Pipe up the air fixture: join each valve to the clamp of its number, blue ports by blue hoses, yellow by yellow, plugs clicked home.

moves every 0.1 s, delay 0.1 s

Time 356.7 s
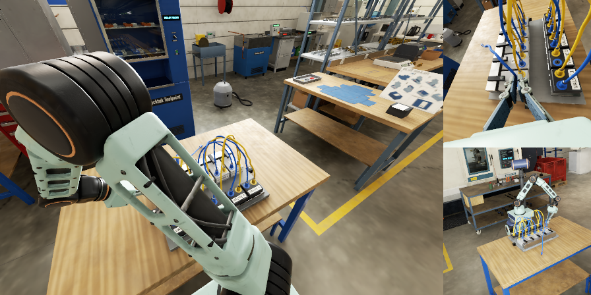C540 R441631345549568555570507429005e464521288 E471540

R500501500502500500500
hold
hold
hold
hold
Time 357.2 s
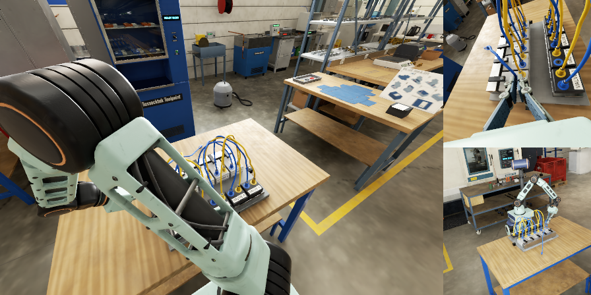C540 R441631345550566557570508429005e464522287 E471540

hold
R500502501
R500505501
R501505501
R500504500
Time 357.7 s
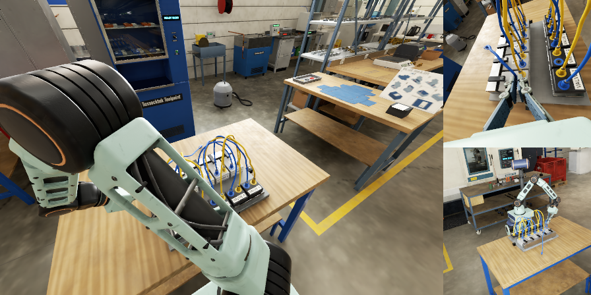C540 R441633345550566556570508429005e463522288 E471540

R500504500
R500505500
R500504500
R500504500
hold
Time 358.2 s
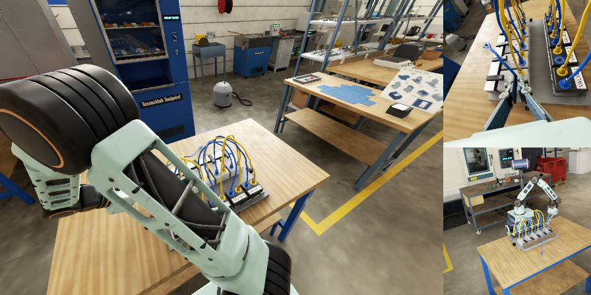C540 R441635345550566557570508429005e462523288 E471540

hold
hold
R500504500
R501507500
R500509500
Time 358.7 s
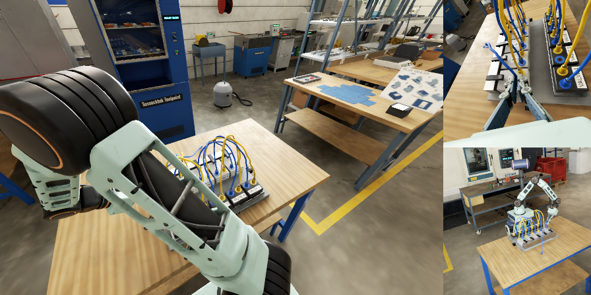C540 R441636345550565557570508429004e461524288 E471540

R500509500
R500511500
R500512500
hold
R500508500
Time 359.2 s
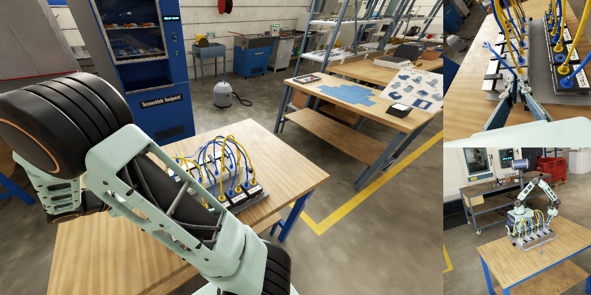C540 R441638345550564558570509429004e459526289 E471540

hold
hold
R500503500
R500500500
R500499501
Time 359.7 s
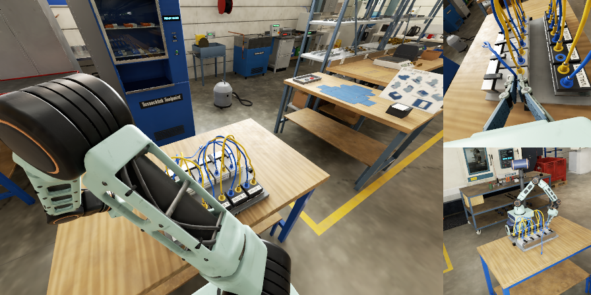C540 R441638345550565557570509429004e460525288 E471540

R500498500
R500498500
hold
hold
R500500500500500499516
